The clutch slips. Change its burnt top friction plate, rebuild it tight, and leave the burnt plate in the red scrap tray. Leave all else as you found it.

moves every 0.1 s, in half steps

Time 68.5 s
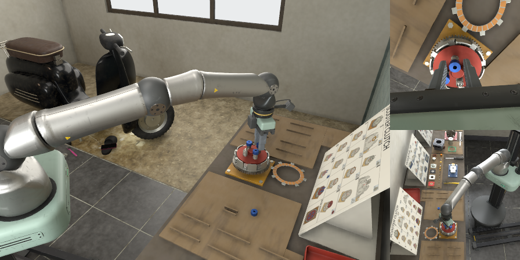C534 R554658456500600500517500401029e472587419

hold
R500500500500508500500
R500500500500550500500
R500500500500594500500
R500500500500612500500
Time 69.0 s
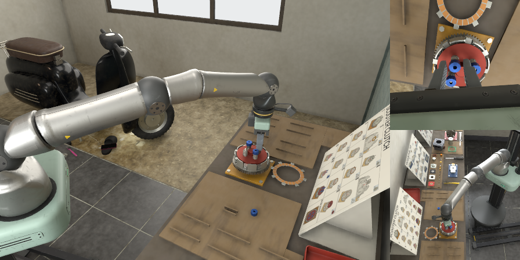C534 R554658456500600500469500405029e472587420

R500500500500616500500
R500500500500618500500
R500500500500616500500
R500500500500616500500
R500500500500616500500
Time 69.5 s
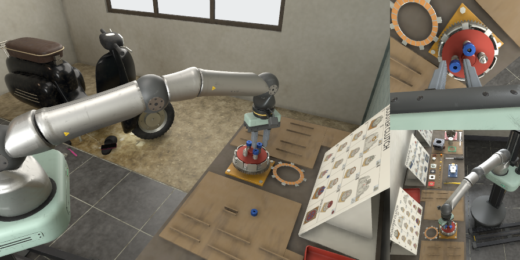C534 R554658456500600500401500487029e471586421

R500500500500614500500
R500500500500616500500
R500500500500616500500
R500500500500606500500
R499500498500566500500
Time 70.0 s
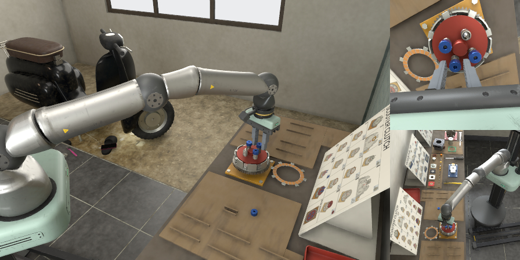C534 R554658456500600500439500579029e470586423

R499500498500522500471
hold
hold
hold
R500500500500492500500
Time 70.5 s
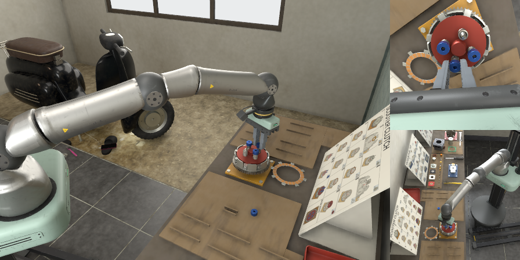C534 R553658456501600500441501581018e470586423

R500500500501450502500
R500500500501406502500
R500500500500388500500
R500500500500386500500
R500500500500386500500
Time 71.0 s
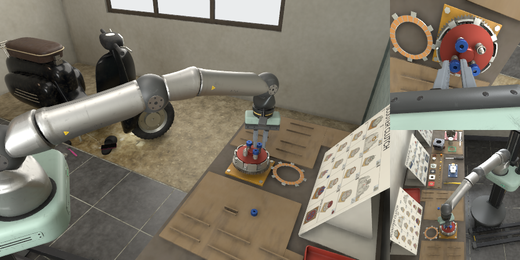C534 R554658456500600500400500502018e471586422

R500500500500384500500
R500500500500384500500
R500500500500384500500
R500500500500384500500
R500500500500384500500
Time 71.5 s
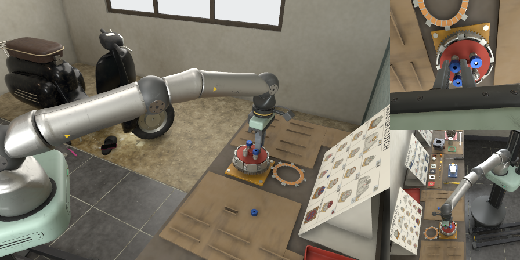C534 R554658456500600500455500411018e471587420

R500500500500384500500
R500500500500392500500
R500494500500434500500
R500490500500478500500
R500492500
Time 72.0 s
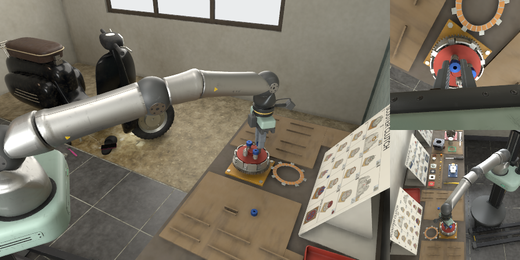C534 R554657456500600500517500401018e472587419

hold
hold
R498490501
R498478497500506500500
R499470478500534500500
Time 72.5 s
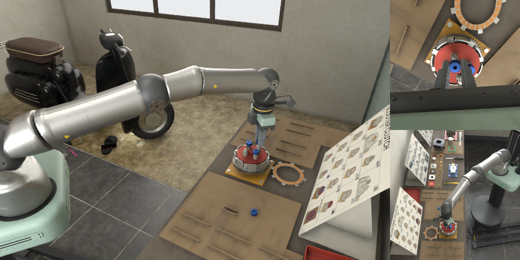C534 R553654456500600500515500401018e472585419

R500470456500564500500
R499480434500584500500
R497490421500596500500
R495498415500602500500
R496506417500604500500
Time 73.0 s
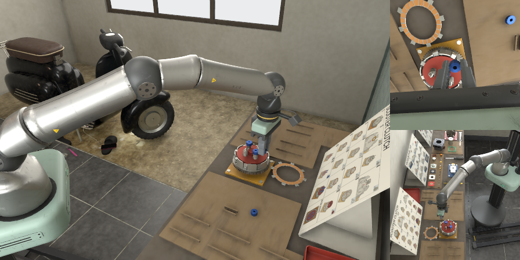C534 R553650438500600500438500421018e470570408

R497516419500602500500
R497522419500602500500
R497530421500602500500
R499538425500602500500
R497550435500602500500
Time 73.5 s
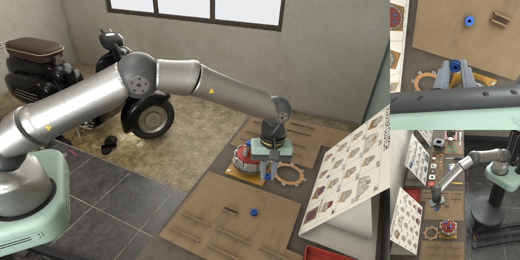C534 R552658414501600500402501519018e469565401

R497560446500602500500
R499570462500600500500
R501572477500594500500
R500558491500572500500
R499540498500552500500
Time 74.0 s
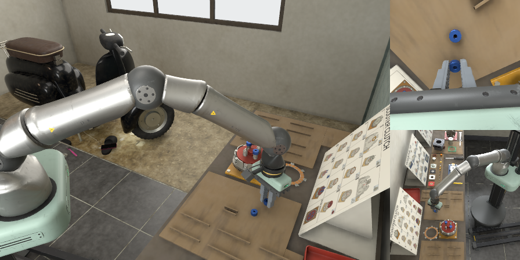C534 R552675406500600500444500583018e472573402

R499528498500536500500
R500520500500524500500
R501510502500514500500
R501504502500504500510
hold
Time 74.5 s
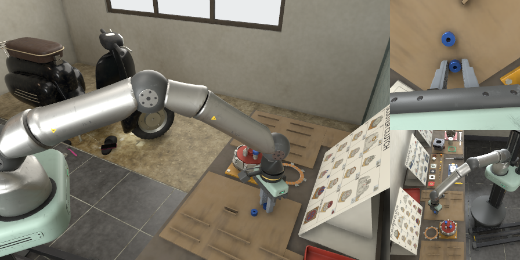C534 R552680406500600500463500593028e473576404

hold
hold
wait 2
R500470500
R500442500500508500500
R499430505500548500500
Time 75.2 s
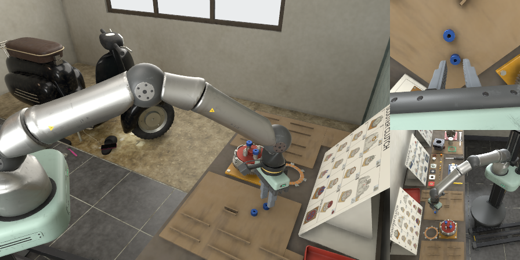C534 R552673406500600500465500594028e472572404

R498432513500590500500
R499432526500608500500
R497436536500612500500
R496446550500614500500
R497456559500614500500
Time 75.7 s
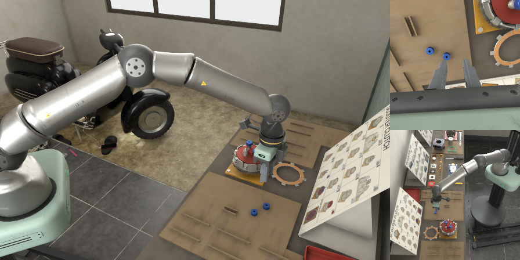C534 R551654416501600500568500574028e466564414

R495466565501616502500
R496474569501616502500
R495482572500614500500e485518555
R496488574500614500500e484522553
R497498575500614500500
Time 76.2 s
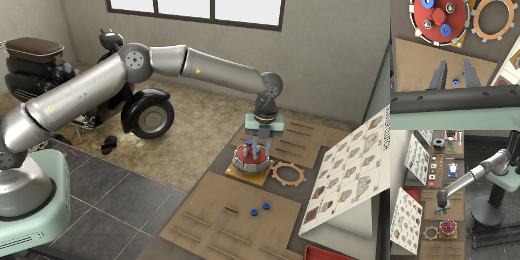C534 R550648436500600500596500472028e462568428

R497506571500612500500
R495518560500600500500
R497524543500582500500
R498518522500548500500
R501506506499516498500
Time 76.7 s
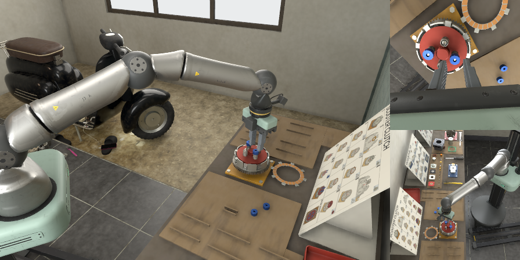C534 R549652448500600500554500416028e461576436

hold
R500500500
R500502500
R500516500
R500530500
R500530500
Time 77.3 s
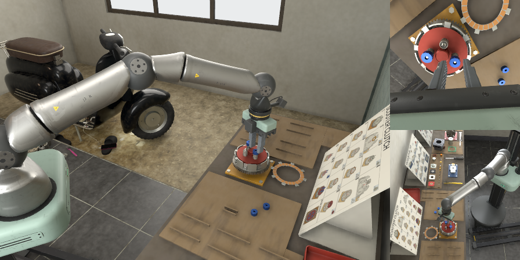C534 R549656448500600500554500416028e461577436

R500522500
R500512500
R500506500500500500472
hold
hold
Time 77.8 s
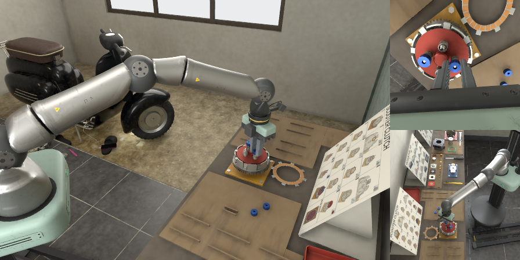C534 R549659448500600500554499416018e462579436

hold
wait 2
R500500500500450500500
R500500500500400500500
R500500500501386502500
R500500500501384502500
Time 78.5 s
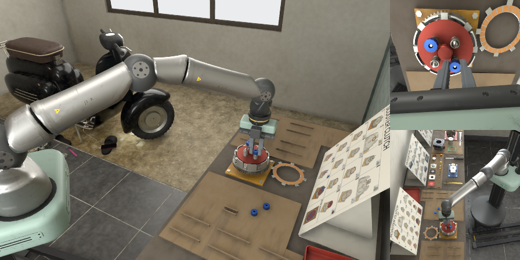C534 R549659448500600500596500471018e463577434

R500500500500384500500
R500500500500384500500e503492489
R500500500500382500500
R500500500500382500500
R500500500501384502500
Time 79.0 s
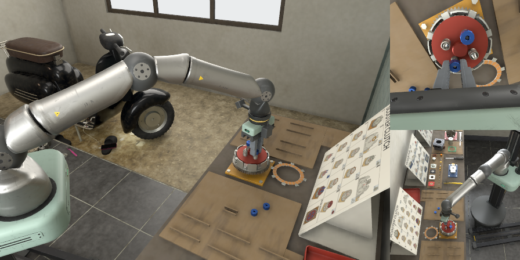C534 R549659448500600500567500574018e464575430

R500500500500384500500
R500500500500384500500
R500500500500384500500
R500500500500384500500
R500500500500384500500
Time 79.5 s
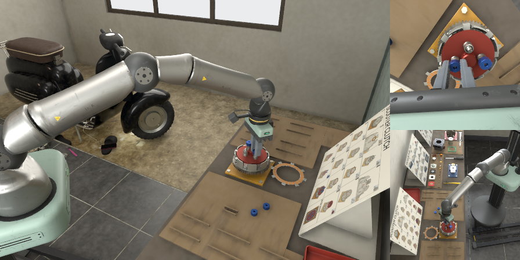C534 R549659448500600500462500593018e466573425

R500500500500384500500e505498488
R500500500498384501500
R500500500498384501500
R499500498500384500500
R500500500500384500500
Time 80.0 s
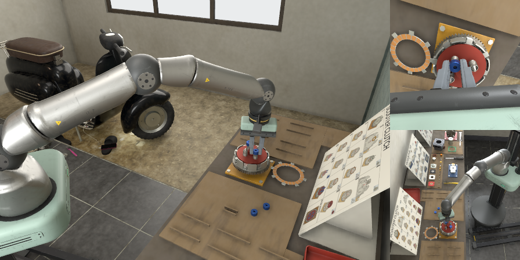C534 R549659448500600500400500506018e467573421

R500500500500384500500
R500500500500384500500
R500500500500384500500
R500500500500384500500
R500500500500384500500
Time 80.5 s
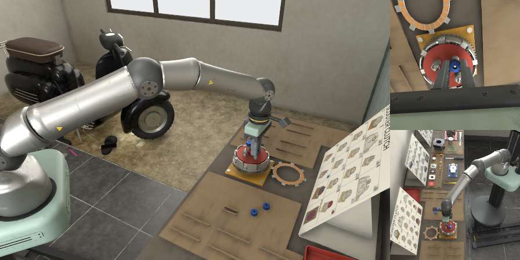C534 R549659448500600500452500412018e469573415

R500500500500384500500
R500500500500392500500
R500500500500434500500
R500500500500478500500
hold
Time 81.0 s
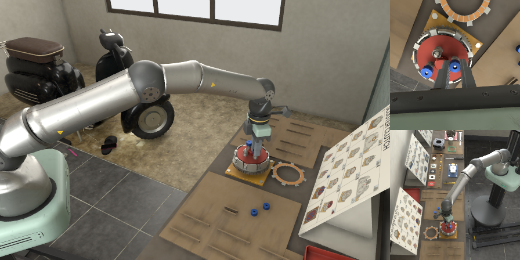C534 R549659448500600500513500401018e470573412

hold
R500500500500500500511
hold
hold
hold
R500500500500528500500
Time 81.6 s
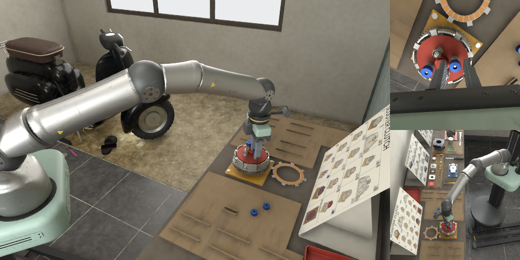C534 R549659448500600500513500401029e470573412

R500500500500576500500
R500500500500606500500
R500500500500614500500
R500500500500616500500
R498500501500616500500
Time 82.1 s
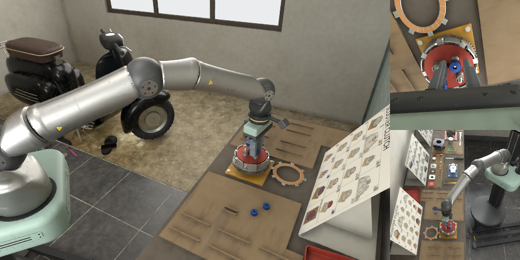C534 R549659448500600500427500431029e469573416

R500500500500616500500
R500500500500616500500
R500500500500616500500e492500526
R500500500500616500500
R500500500500616500500
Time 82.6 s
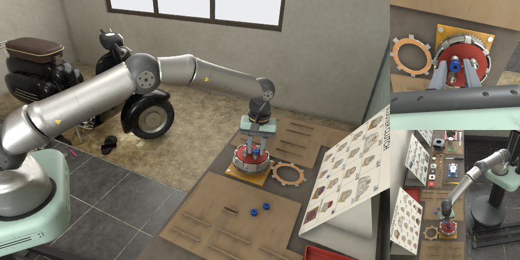C534 R549659448500600500403500525029e467572422

R499500498500616500500
R498500501500614500500
R500500500500614500500
R500502500500616500500
R500500500500616500500
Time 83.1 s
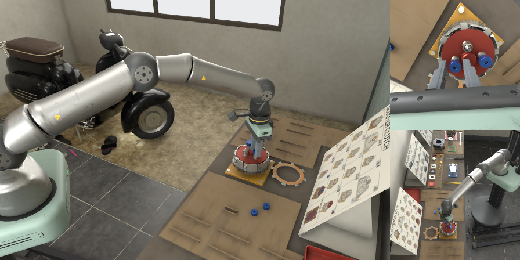C534 R549659448500600500492500600029e465573426

R500500500500616500500
R502500499500616500500
R500500500502616499500
R500500500502616499500
R500500500500616500500
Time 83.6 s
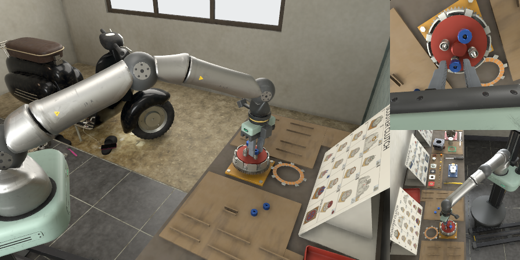C534 R549659448500600500586500550029e464575431

R500502500500616500500
R500500500500616500500
R500498500500616500500e493514520
R500500500500616500500
R500500500500616500500
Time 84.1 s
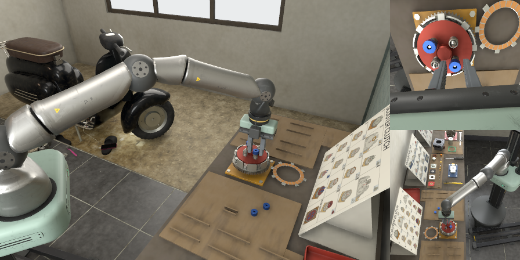C534 R549659448500600500589500454029e462578435

R500500500500590500500
R500500500500540500500
R500500500500508500471
hold
hold
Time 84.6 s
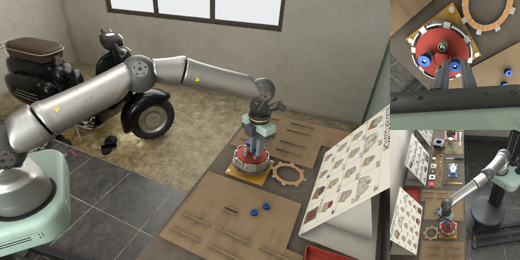C534 R549659448500600500554500416019e462579436

R500500500500500500500
R500500500500474500500
R500500500500426500500
R500500500500394500500
R500500500500384500500
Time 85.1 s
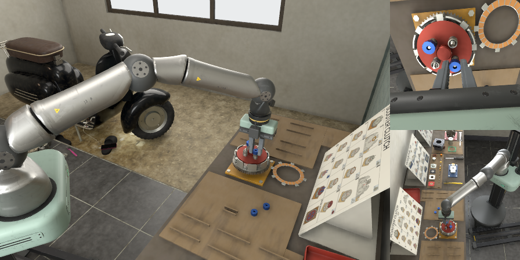C534 R549659448500600500592500461019e462577435

R500500500500384500500
R500500500500384500500
R500500500500384500500
R500500500500384500500
R500500500500384500500e504494491
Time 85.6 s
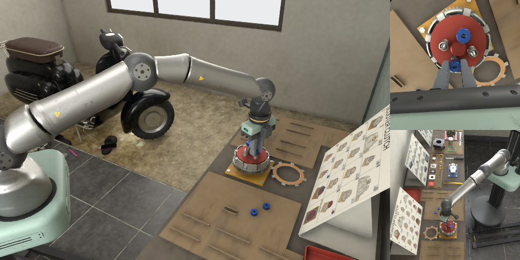C534 R549659448500600500582500557019e464575430

R498500501500384500500
R498500501500384500500
R498500501500384500500
R498500501500384500500
R499500498500384500500
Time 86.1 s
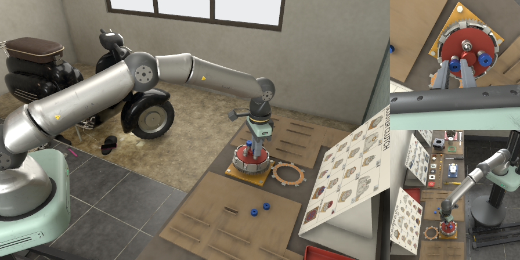C534 R549659448500600500473500596019e465573426

R499500498500384500500
R499500498500384500500
R499500498500384500500
R499500498500384500500
R499500498500384500500
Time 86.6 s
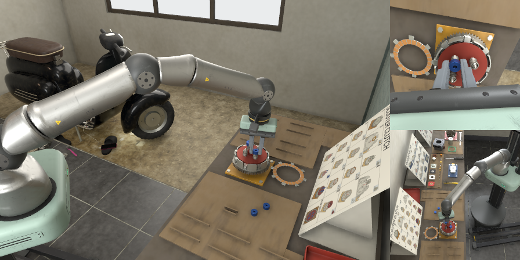C534 R549658448500600500401500517019e467572421

R499500498500384500500
R499500498498384501500
R499500498500384500500
R499500498500384500500
R500500500500384500500
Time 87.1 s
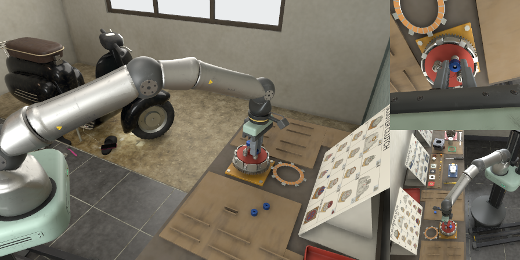C534 R549658448500600500442500418019e469572415

R500500500500384500500e505504488
R502500499500384500500
R502500499500410500500
R502500499500458500500
hold
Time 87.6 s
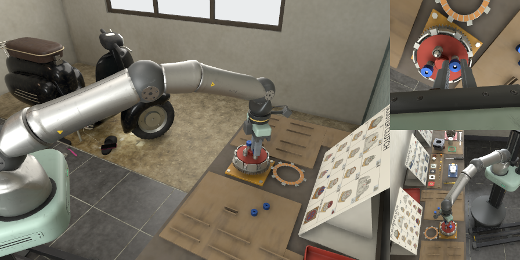C534 R549658448500600500513500401019e470573412

hold
R500500500500502500510
hold
R500500500500508500500
R501502502500550500500
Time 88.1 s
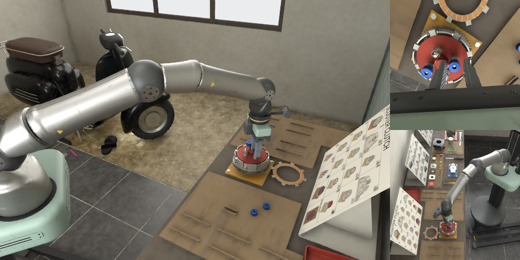C534 R549658448500600500505500400029e470573412

R501502502500594500500
R500500500500614500500
R499498498500616500500
R498500501500616500500
R500500500500616500500
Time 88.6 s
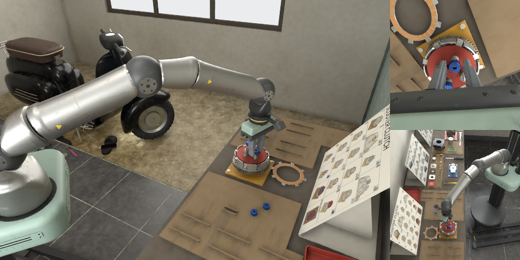C534 R549659448500600500414500449029e469572417

R500500500500616500500
R500500500498616501500
R500500500500616500500
R500500500500616500500
R500498500500616500500
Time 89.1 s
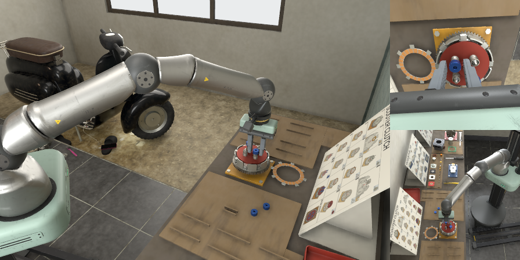C534 R549658448500600500411500546029e467572422

R500500500500616500500
R500500500500616500500
R500502500500616500500e492506523
R498502501500616500500
R500500500500614500500
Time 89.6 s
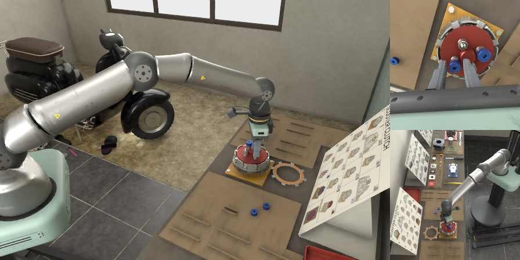C534 R549659448500600500514500599029e465573427

R502500499500614500500
R500500500500616500500
R498500501502616499500
R500500500502616499500
R500500500500616500500
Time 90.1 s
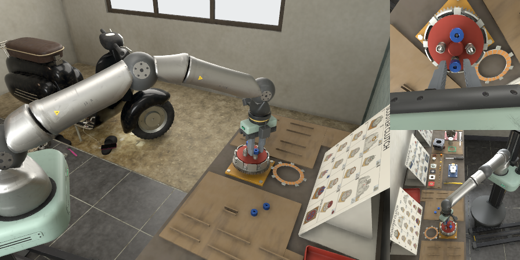C534 R549658448500600500595500530029e464575431

R500500500500616500500
R500500500500616500500
R500500500500616500500
R500500500500616500500e495514519
R500500500500608500500
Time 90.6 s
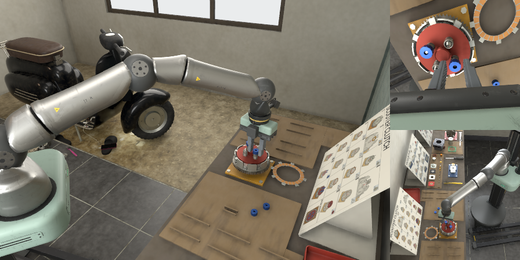C534 R549658448500600500569500428029e462578435

R500500500500566500500
R500500500500522500471
hold
hold
R500500500500500500500
R500500500500492500500
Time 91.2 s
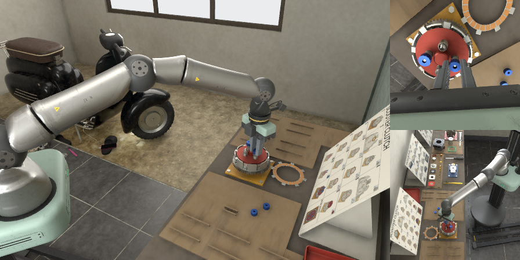C534 R549658448500600500553500415018e462578437

R500500500500450500500
R500500500500406500500
R500500500500388500500
R500500500500384500500
R500500500500382500500
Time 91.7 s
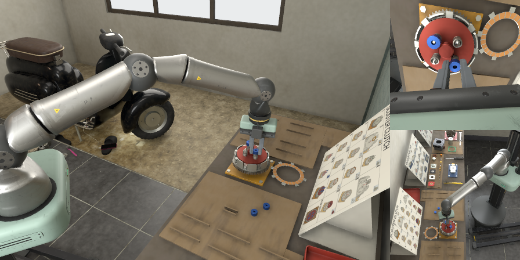C534 R549658448500600500598500482018e463576434

R500500500500384500500
R500500500500384500500
R498500501500384500500
R498500501501384502500e504496486
R498500501501384502500
